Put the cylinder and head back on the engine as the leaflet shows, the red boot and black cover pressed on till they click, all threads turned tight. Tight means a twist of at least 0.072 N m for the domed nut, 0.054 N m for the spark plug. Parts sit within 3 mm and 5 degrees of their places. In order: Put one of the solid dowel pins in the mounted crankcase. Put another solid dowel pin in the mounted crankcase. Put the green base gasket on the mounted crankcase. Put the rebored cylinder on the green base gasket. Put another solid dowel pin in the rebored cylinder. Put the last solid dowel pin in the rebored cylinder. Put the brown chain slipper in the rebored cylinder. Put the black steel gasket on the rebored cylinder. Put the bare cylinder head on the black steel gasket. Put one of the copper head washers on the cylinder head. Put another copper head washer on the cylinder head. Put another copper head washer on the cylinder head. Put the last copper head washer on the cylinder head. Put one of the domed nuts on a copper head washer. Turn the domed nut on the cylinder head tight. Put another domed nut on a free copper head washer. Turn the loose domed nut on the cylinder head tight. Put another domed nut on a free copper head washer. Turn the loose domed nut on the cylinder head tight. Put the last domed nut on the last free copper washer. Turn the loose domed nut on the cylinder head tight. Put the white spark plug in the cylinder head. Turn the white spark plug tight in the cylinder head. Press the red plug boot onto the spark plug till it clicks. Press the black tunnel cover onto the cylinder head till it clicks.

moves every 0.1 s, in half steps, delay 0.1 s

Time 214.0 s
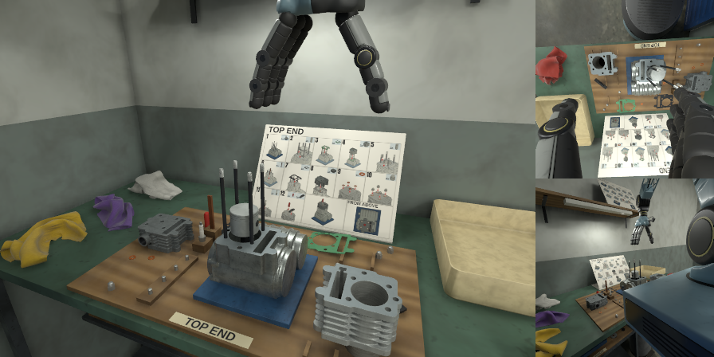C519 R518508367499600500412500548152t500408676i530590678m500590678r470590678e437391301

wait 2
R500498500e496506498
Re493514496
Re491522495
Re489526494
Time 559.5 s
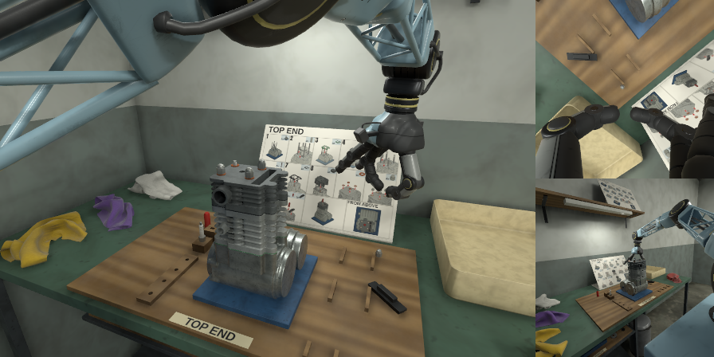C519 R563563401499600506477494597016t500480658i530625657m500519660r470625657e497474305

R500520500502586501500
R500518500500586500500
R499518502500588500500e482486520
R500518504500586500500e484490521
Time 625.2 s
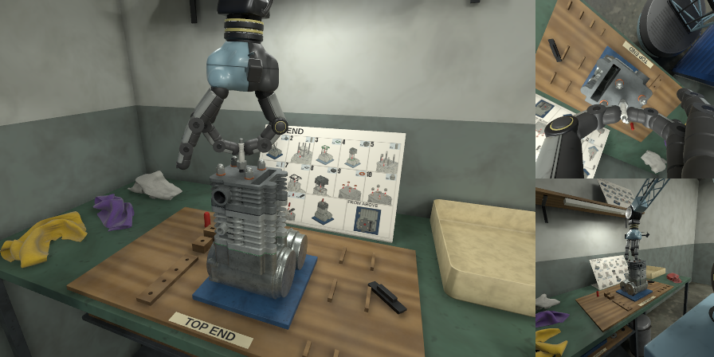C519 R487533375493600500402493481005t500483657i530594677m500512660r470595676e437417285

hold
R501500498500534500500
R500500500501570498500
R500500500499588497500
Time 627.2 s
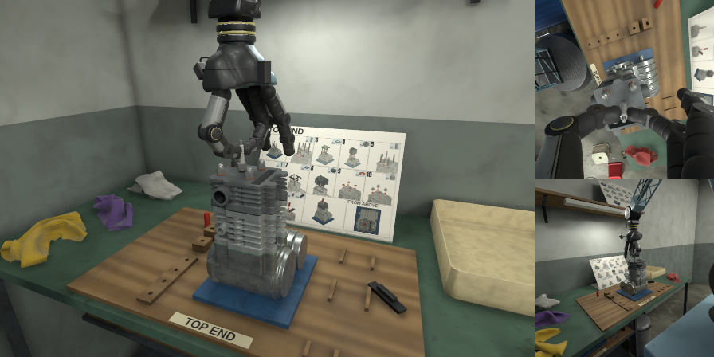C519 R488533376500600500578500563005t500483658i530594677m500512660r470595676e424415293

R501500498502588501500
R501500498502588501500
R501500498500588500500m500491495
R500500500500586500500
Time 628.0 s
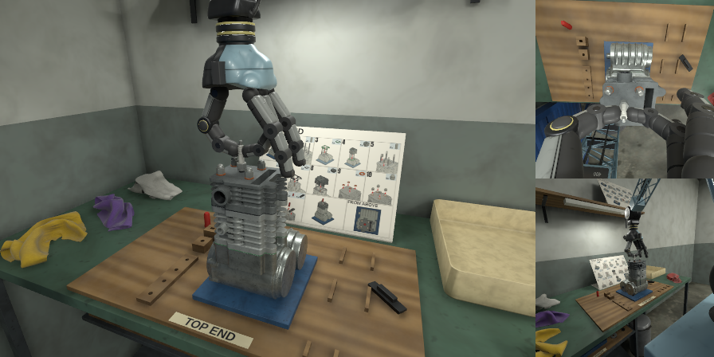C519 R488533375500600500584500445005t500483658i530594677m500511659r470595676e420414296

R500502500500588500500
R500500500500588500500
R500500500499588502500
R500502500500588500500e499500502
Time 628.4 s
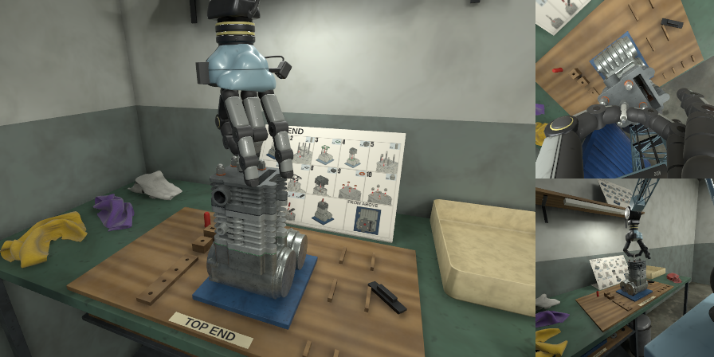C519 R488533375500600500536500407005t500483658i530594677m500511659r470595676e418414297

R500502500500588500500
R500500500502588501500
R499502502502584501500t500504498m500493497
R500500500500558500500t500501499m500497499
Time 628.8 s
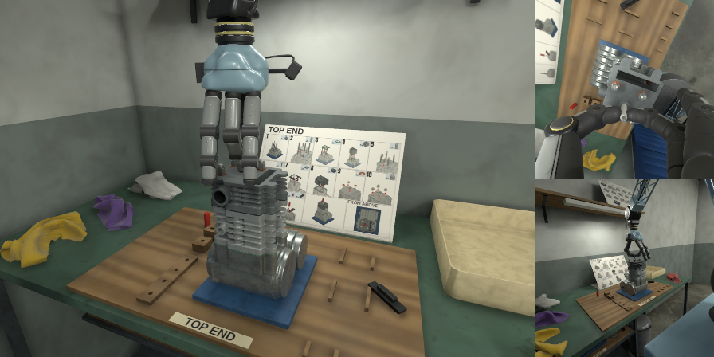C519 R488533375500600500474500403005t500483658i530594677m500512659r470595676e417414298

R500500500500526500500t500499500m500499500
R500502500500500500500m500501500
R500502500500482500500t500499500
R502502501500454500500t500499500m500501500
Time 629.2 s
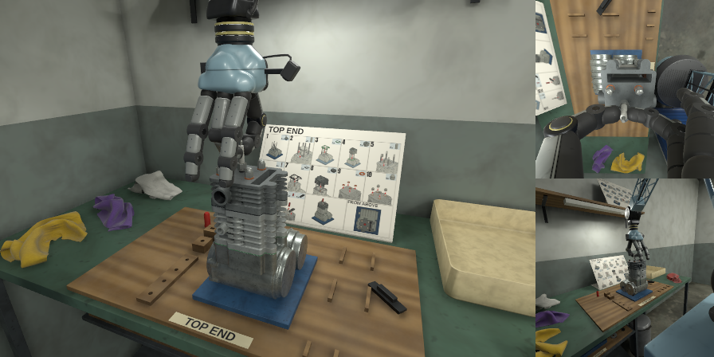C519 R487533375500600500459501409007t500482658i530594677m500513660r470595676e417414298

R502500501500428500500t500497500m500502500
R501500498498414499500m500502500
R500500500498410499500t500498500m500502499
R500500500500410500500t500501500i500510495m500502500r500510495
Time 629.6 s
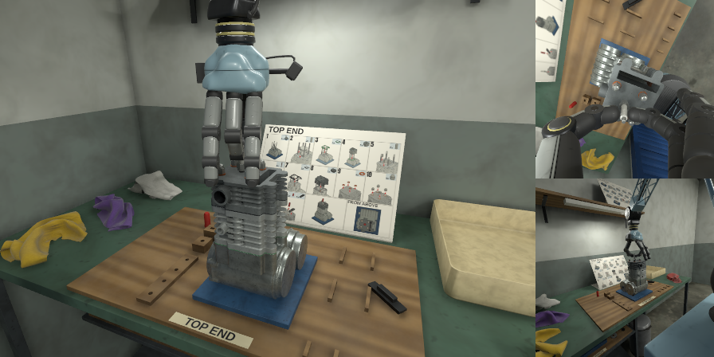C519 R488534375501600500508500400012t500480658i530594677m500515660r470595676e418414297

R502498501500412500500t500501500i500517491m500502500r500517491
R501498498500412500500i500517491r500520488
R500500500500412500500i500516489r500516489
R501500498500412500500i500514490r500513490
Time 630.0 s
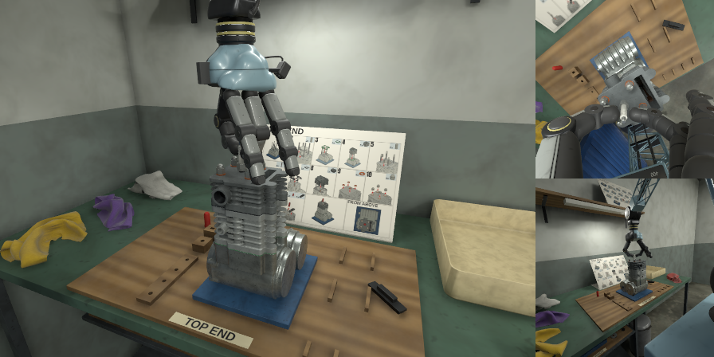C519 R488533375500600500566500425013t500480658i530611668m500517660r470612667e420414296

R502500501498412499500i500511491r500510492
R501500503498412499500i500507494
R499500502500412500500
R500500500500412500500
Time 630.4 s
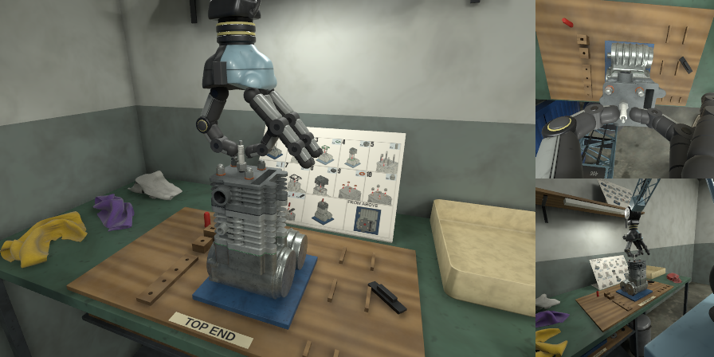C519 R488534376500600500597500478013t500480658i530623658m500517660r470624658e421415295

R500498500500412500500i500501499r500501499e511500488
R500500500500412500500
R500500500500412500500
R498500499500412500500
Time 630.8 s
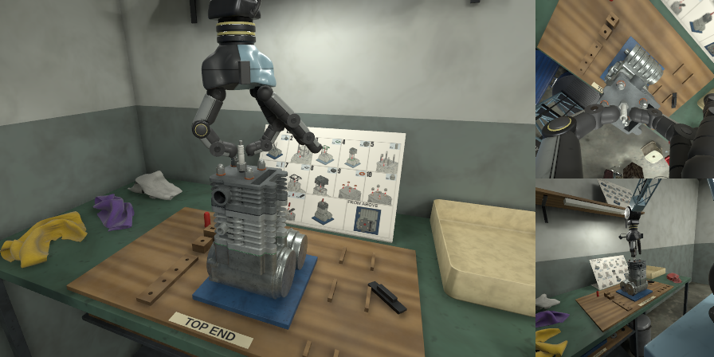C519 R488533375500600500592500539013t500480658i530624657m500517660r470624657e423415293

R499498502498412499500
R500500500498412499500
R500500500500412500500
R498500499500412500500
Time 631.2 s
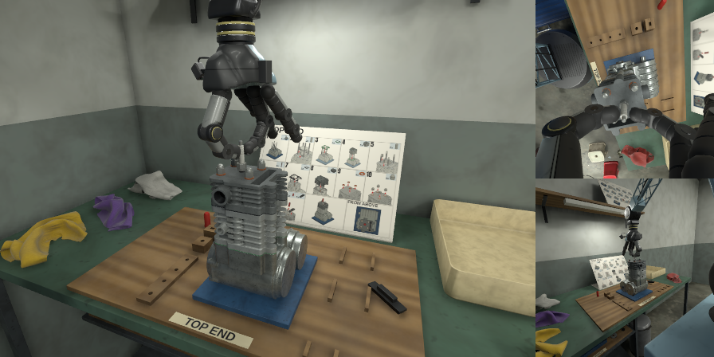C519 R488533376500600500551500586013t500480658i530624657m500517660r470625657e425415292

R498498499500412500500
R500498500500412500500
R500500500500412500500
R500500500500412500500
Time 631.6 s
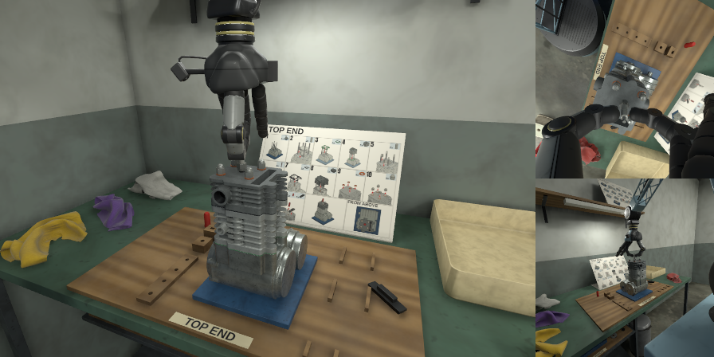C519 R488533376500600500490500600013t500480658i530624657m500517660r470625657e426415291

R498500499498414499500e513502489
R500500500498412499500
R501500498500412500500
R500500500500410500500
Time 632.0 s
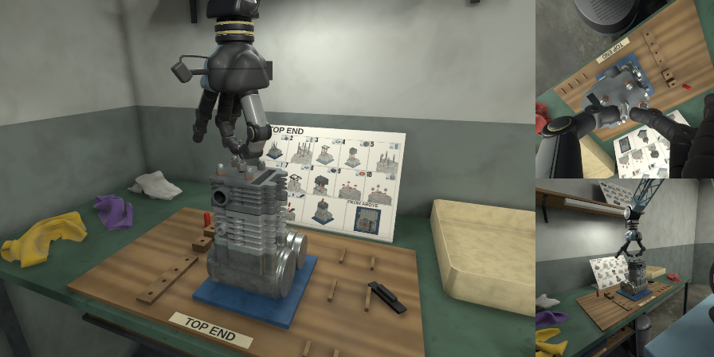C519 R488533375500600500434500575013t500480658i530624657m500517660r470625657e429415288

R498500499500408500500
R498500499500406500500
R501500498500408500500
R501498498501410498500
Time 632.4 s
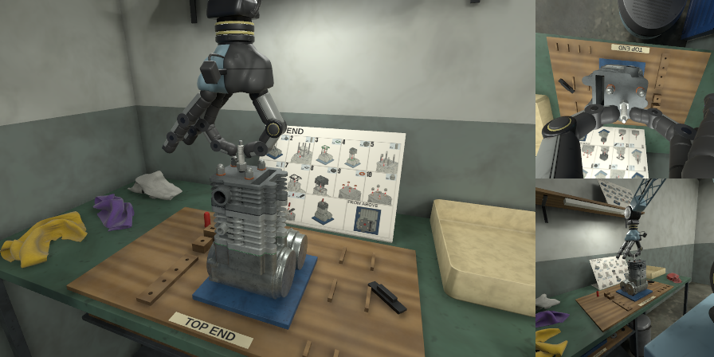C519 R487533375500600500402500519013t500480658i530624657m500517660r470625657e431416287

R500498500501434498500
R500500500500468500500
hold
hold
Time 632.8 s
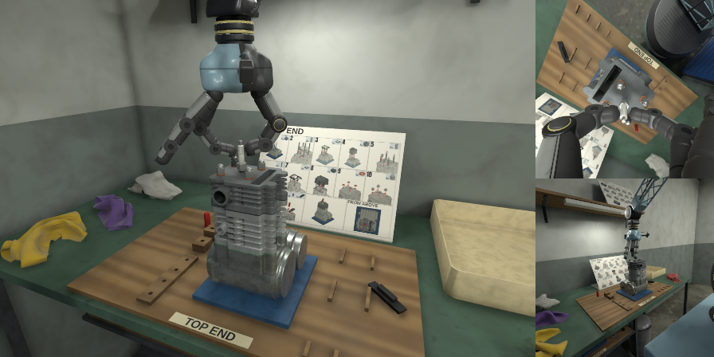C519 R487533375500600500402500480013t500480658i530624657m500517660r470625657e432416285

R498498499498496499500t500501500
R497498501498490499500t500504500m500496500
R497500501500494500500t500505500
R500500500500502500500t500501500m500496500
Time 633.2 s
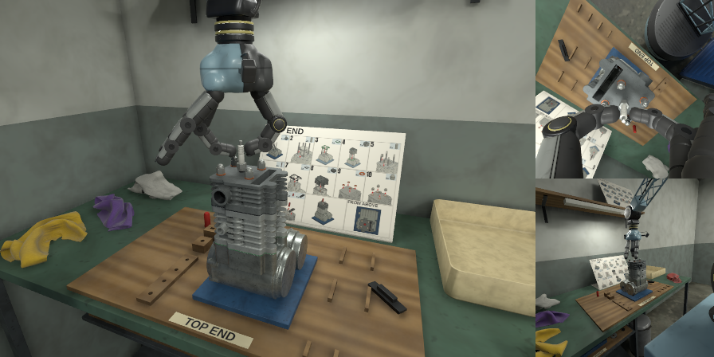C519 R487533375500600500403500476010t500482658i530624657m500515660r470625657e432416286

R498500499500508500500t500499500m500496500
R498500499500516500500t500500499m500499499
R500500500500542500500t500503498i500497503m500496498r500497503
R500500500500570500500t500506497i500493506m500494496r500493506
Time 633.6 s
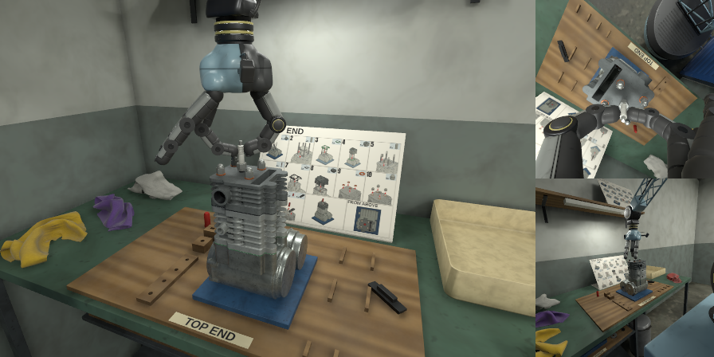C519 R487533375500600500401500485008t500482658i530624657m500513660r470625657e432416286

R499500502500584500500t500507497i500493506m500492496r500493506
R500500500500588500500i500492506m500492496r500492506
R500500500502588501500i500492506r500492506
R499500502500588500500i500492506m500492496r500492506
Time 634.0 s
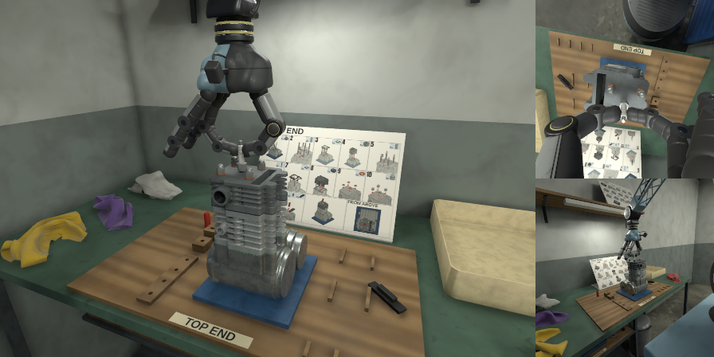C519 R487533375500600499410500543005t500484657i530616664m500512659r470616664e429415288

R500500500500588500500i500492505r500492505e495498504
R502500501500588500500i500492505r500492505
R500500500501588498500i500492505r500492505
R500500500500586500500i500492505r500492505
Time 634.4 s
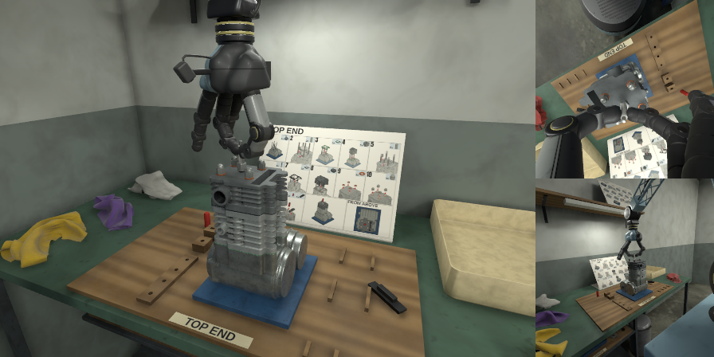C519 R487533376500600500452500588005t500484657i530606671m500512659r470606670e428415290

R500500500502586501500i500493504r500493504
R503500499502588501500
R500500500500588500500
R501500498500588500500
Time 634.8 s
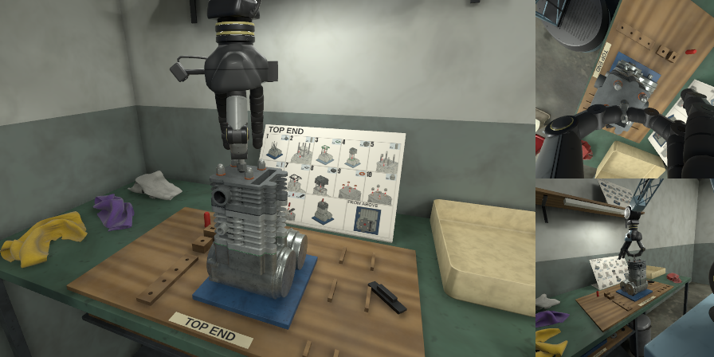C519 R487533376500600500512500599005t500484657i530599675m500512659r470599675e426415291

R501500498500588500500
R501500498500588500500i500498500r500499500
R501500498500588500500
R501500498500588500500i500498501r500498500
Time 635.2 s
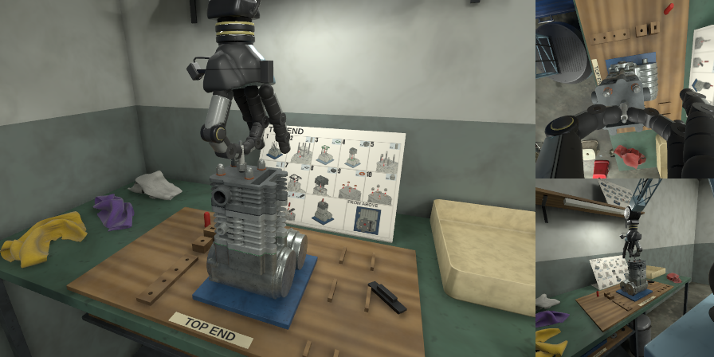C519 R488533376500600500568500573005t500484657i530597675m500512659r470598675e424415293

R501500498500588500500i500498501r500497501
R501500498502588501500
R499500497503588499500
R499500497500586500500
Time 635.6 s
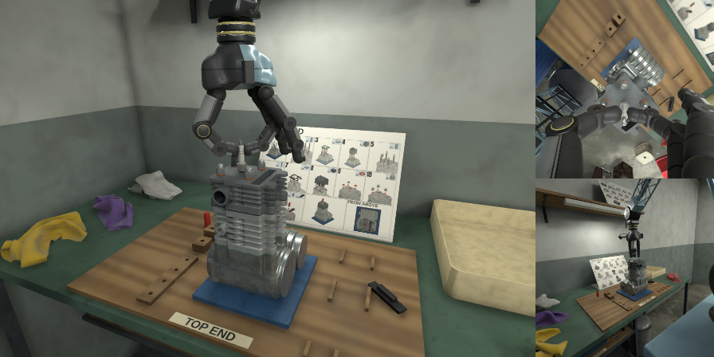C519 R488533376500600500598500519005t500484657i530595676m500512659r470595676e422414294

R499500497500586500500
R499502497500588500500
R499500497500588500500e497500501
R499500497500588500500
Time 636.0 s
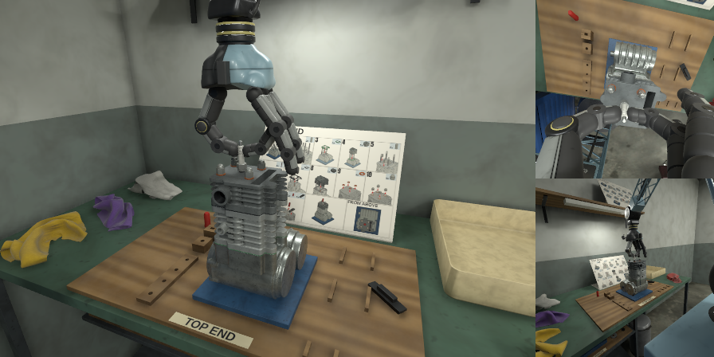C519 R488533375500600500591499458005t500484657i530595676m500512659r470595676e421414296

R499500497502588501500
R496500498502588501500
R496502498500588500500
R496500498500588500500
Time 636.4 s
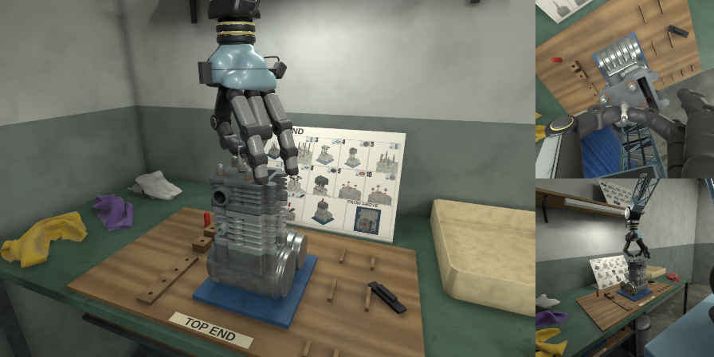C519 R488533375500600500549500413005t500484657i530595676m500512659r470595676e419414297

R496500498500588500500
R498502499500582500500
R498502499500552500500
hold
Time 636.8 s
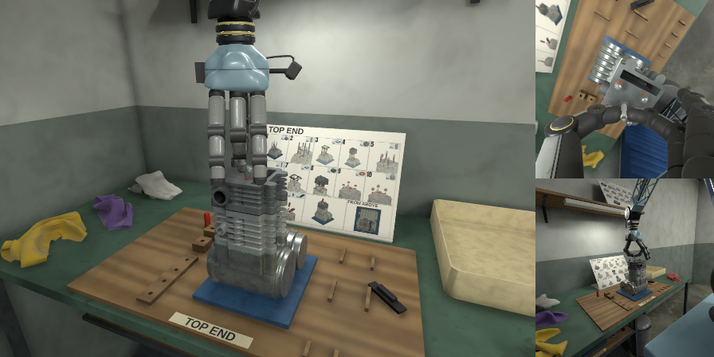C519 R488533375500600499492499400005t500484657i530595676m500512659r470595676e418414298

R498500499
hold
R498500499500504500500
R498500499500534500500
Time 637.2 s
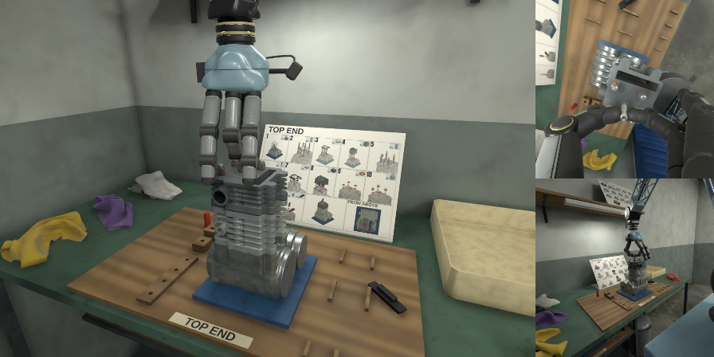C519 R488533375500600500487500401005t500484657i530595676m500512659r470595676e418414298

R498502499501560498500t500504498m500494497
R498502499501552498500t500501499m500498499
R498500499500526500500t500499500m500501500
R498500499500502500500
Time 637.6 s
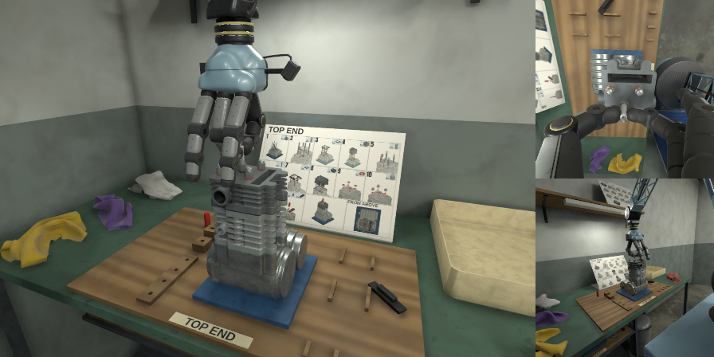C519 R488533375500600500457500410007t500482657i530595676m500512659r470595676e417414298

R498500499500484500500t500499500m500501500
R498500499500454500500m500501500
R500502500500426500500t500498500m500502500
R502502501500412500500
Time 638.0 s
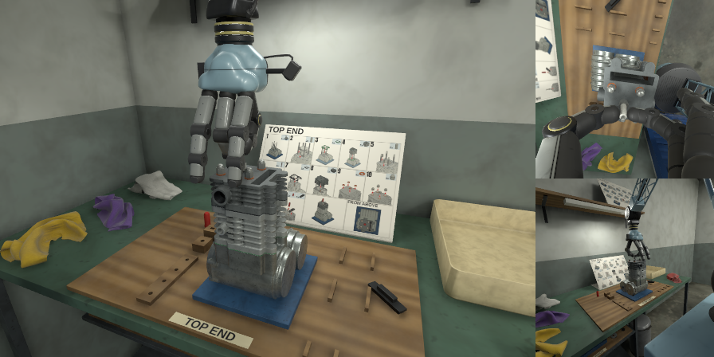C519 R487534375500600500484500401010t500481658i530595676m500514659r470595676e417414298

R500500500500412500500
R502498501500412500500i500507497m500502500r500507497
R500498500500412500500t500501500i500517491r500516491
R502500501500412500500i500519489r500517490e513500489
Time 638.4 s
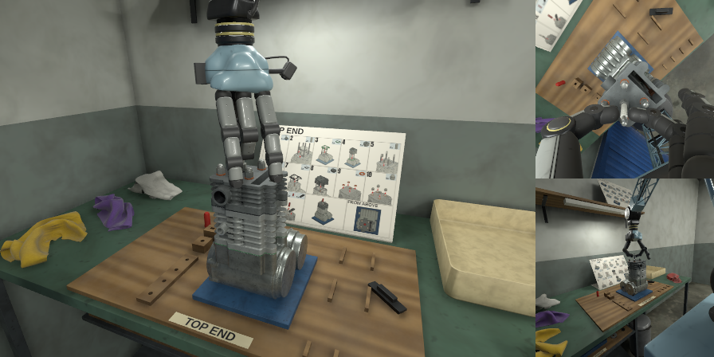C519 R488533375500600500545500411013t500480657i530602673m500516659r470602673e419414297

R500500500498412499500i500516489r500516490
R502500501498412499500i500514490m500501500r500514490
R500500500500412500500i500511492r500511491
R500500500500412500500i500507494r500507494
